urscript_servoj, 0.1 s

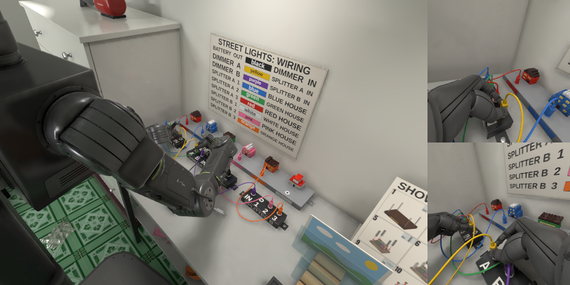R joints 24 13 -22 67 72 -52 -6, 558 -47 57, -20 72 -66, 96 28 1, 1, tips 13 30 105, 13 49 106, 6 38 53, -9 36 47, -18 35 43. L joints 14 -1 -34 81 -44 -66 131, 577 74 57, 69 -27 -67, -34 -94 3, 2, tips 12 -28 104, 13 -48 105, 6 -38 53, -9 -36 47, -18 -35 43. Torso joints 774. Base. Camera -92 -499 701, 68 39 -62, 53 -85 5
servoj([0.4269, 0.2263, -0.3788, 1.1632, 1.2652, -0.9033, -0.1051]) # right
rq_move(252) # right
set_thumb([0.013, 0.030, 0.105]) # right
set_index([0.013, 0.049, 0.106]) # right
set_middle([0.006, 0.038, 0.053]) # right
set_ring([-0.009, 0.036, 0.047]) # right
set_little([-0.018, 0.035, 0.043]) # right
servoj([0.2420, -0.0097, -0.5879, 1.4162, -0.7661, -1.1453, 2.2900]) # left
rq_move(249) # left
set_thumb([0.012, -0.028, 0.104]) # left
set_index([0.013, -0.048, 0.105]) # left
set_middle([0.006, -0.038, 0.053]) # left
set_ring([-0.009, -0.036, 0.047]) # left
set_little([-0.018, -0.035, 0.043]) # left
set_torso([0.774])
set_base([0.000, 0.000, 0.0000])

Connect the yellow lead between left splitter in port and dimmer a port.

servoj([0.4265, 0.2221, -0.3789, 1.1510, 1.2693, -0.9008, -0.1168]) # right
rq_move(255) # right
set_thumb([0.016, 0.057, 0.093]) # right
set_index([0.018, 0.022, 0.093]) # right
set_middle([0.006, 0.038, 0.054]) # right
set_ring([-0.009, 0.036, 0.048]) # right
set_little([-0.018, 0.034, 0.044]) # right
servoj([0.2434, -0.0126, -0.5891, 1.4050, -0.7699, -1.1409, 2.2970]) # left
rq_move(253) # left
set_thumb([0.015, -0.052, 0.094]) # left
set_index([0.018, -0.024, 0.093]) # left
set_middle([0.006, -0.037, 0.053]) # left
set_ring([-0.009, -0.036, 0.048]) # left
set_little([-0.018, -0.035, 0.044]) # left
set_base([0.000, 0.000, -0.0002])
